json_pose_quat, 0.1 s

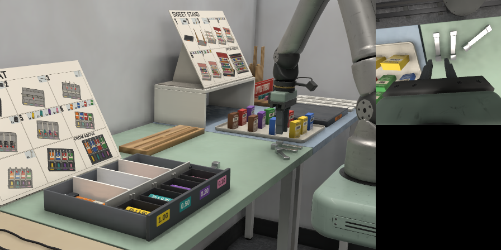R 371 -266 55, 0 0 -100, 0 100 0, 30. Base. Camera -153 1224 415, 49 -84 -22, -86 -50 2
{"arm": {"position": [0.371, -0.266, 0.055], "rotation": [0.001, 0.000, 1.000, 0.000], "gripper": 0.030}, "base": [0.000, 0.000, 0.000]}

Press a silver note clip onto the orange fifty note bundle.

{"arm": {"position": [0.371, -0.266, 0.034], "rotation": [0.000, 0.000, 1.000, 0.001]}}
